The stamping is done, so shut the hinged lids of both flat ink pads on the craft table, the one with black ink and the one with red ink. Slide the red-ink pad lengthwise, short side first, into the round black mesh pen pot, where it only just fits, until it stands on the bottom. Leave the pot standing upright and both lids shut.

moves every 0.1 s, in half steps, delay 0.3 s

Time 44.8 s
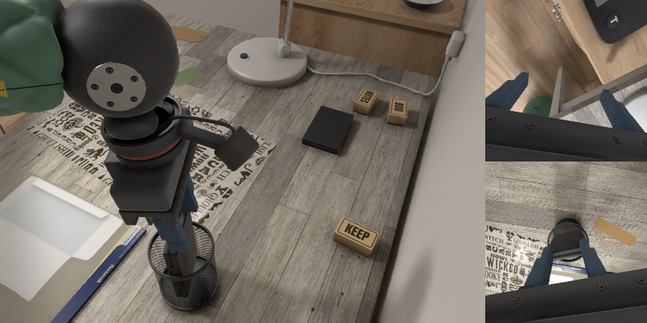C547 R484593310510599499490500401042e354519293 L517596525500600500531500405110e413558594

R500546500
R500550500
R500552500
R500550500
R500546500
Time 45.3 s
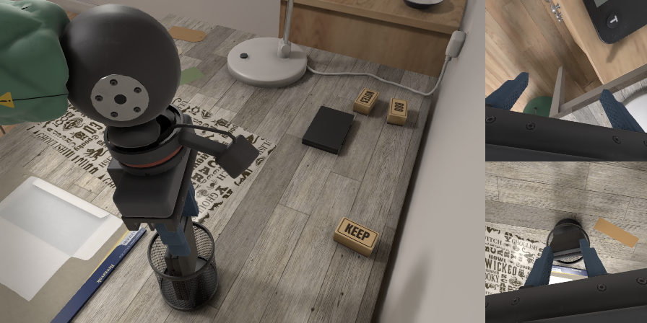C547 R484595310510599499490500401042e354520293 L517596525500600500531500405110e413558594

R500548500
R500550500
R500552500
R500552500
R500550500
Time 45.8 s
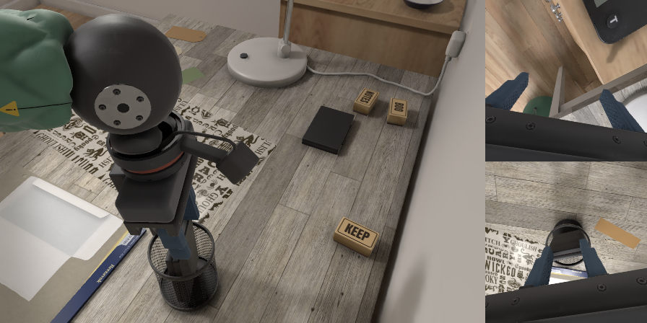C547 R484597310510599499490500401042e355520293 L517596525500600500531500405110e413558594

R500548500
R500550500
R500552500
R500554500
R500554500
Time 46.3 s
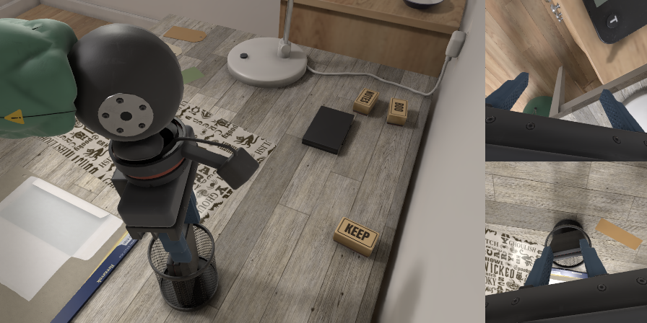C547 R484598310510599499490500401042e355521292 L517596525500600500531500405110e413558594

R498500500500500500500
hold
R498500500
hold
R495500503
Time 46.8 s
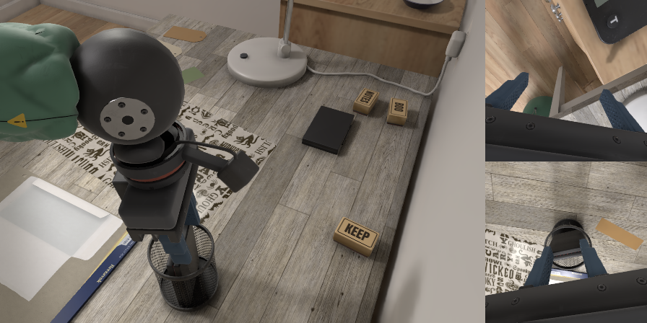C547 R484599310509600499490500401042e355521292 L517597525500600500531500405110e413558594

hold
hold
R498494502
R496486501
R496484501
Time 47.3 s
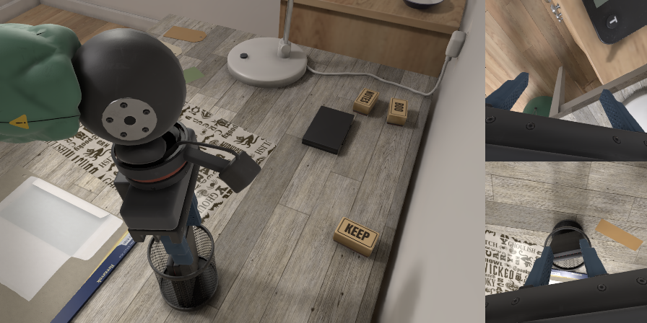C547 R484599310510599499490500401042e354521293 L517596525500600500531500405110e413558596

hold
R498494502
R498496500
hold
hold
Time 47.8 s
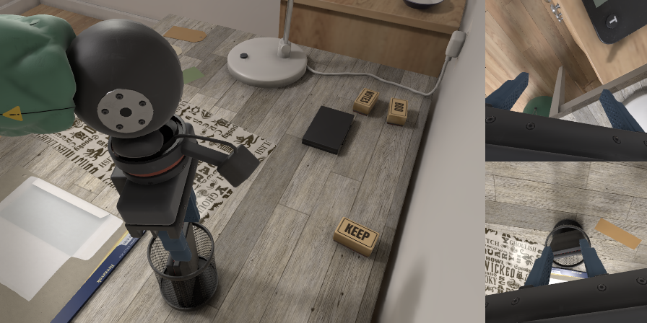C547 R484597310510599499490500401042e354520293 L517596525500600500531500405110e413558596

hold
R493490505500500498538
R483462508
R468434511
R451426517
R439434519e462464513
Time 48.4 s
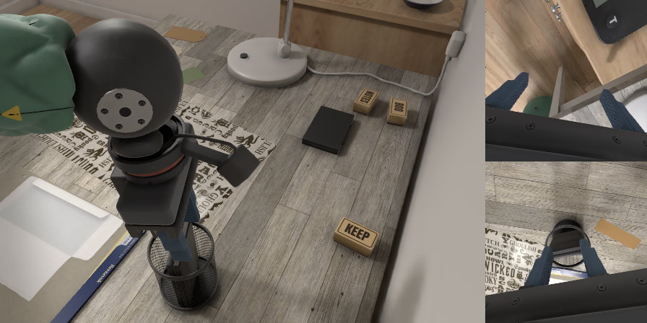C547 R484597310511599499490500401042e353520293 L517596525500600500531500405110e413558596

R432442520
R434450521
R445462516
R464476511
R483486508
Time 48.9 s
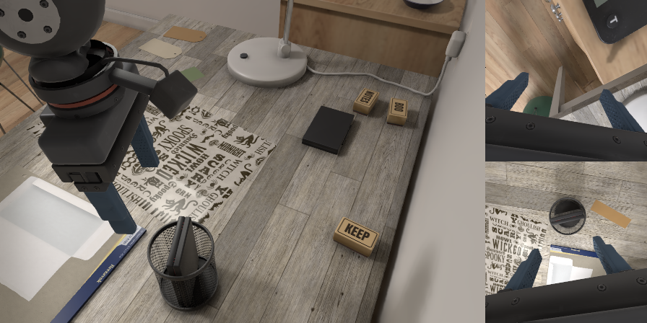C547 R471580314511599499490500401080e339509296 L517596525500600500531500405110e412558596

R493494503
hold
hold
hold
hold
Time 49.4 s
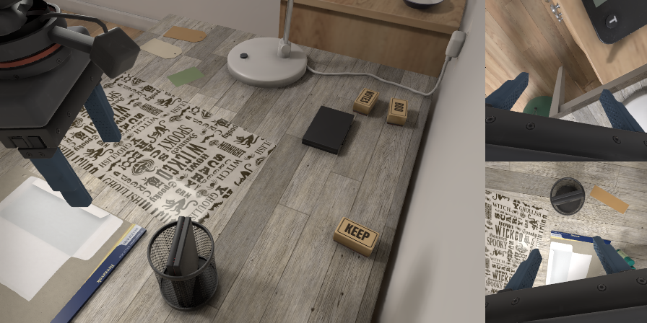C547 R463575317511599499490500401080e331506297 L517597525500600500531500405110e413558595

R498496502
hold
hold
hold
hold
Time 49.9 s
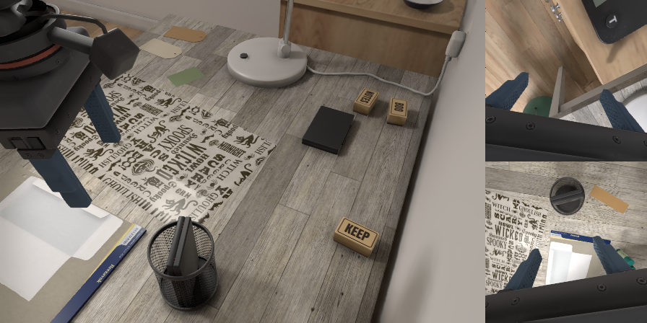C547 R462575316511599499490500401080e331506297 L517596525500600500531500405110e413558595

hold
hold
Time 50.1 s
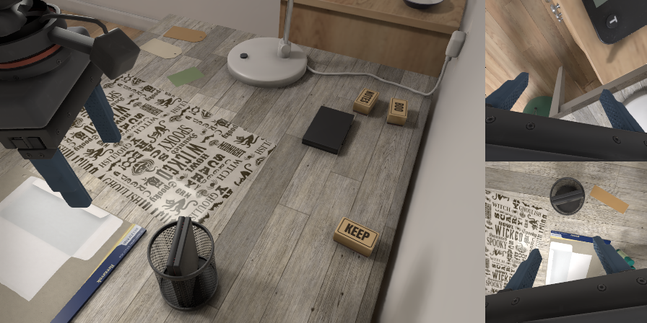C547 R463575316511599499490500401080e331506297 L517597525500600500531500405110e413558595

hold
hold
hold
hold
hold
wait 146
done
